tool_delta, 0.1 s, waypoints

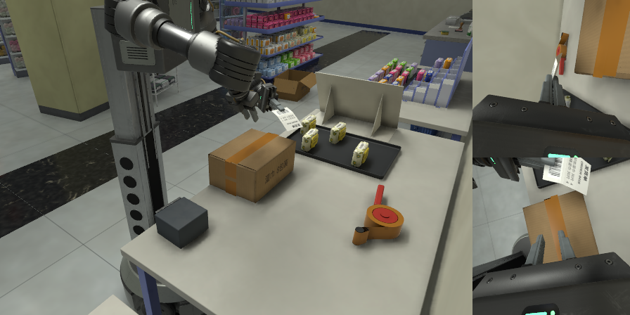R 55 463 1113, 33 86 39, 78 -1 -63, 28. L 177 479 1222, 51 22 -83, -10 97 20, 0. Base. Camera 1494, 0 49 87, 100 0 0

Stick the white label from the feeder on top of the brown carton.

R499535484501470498500 L523493522499546511499 B501500500
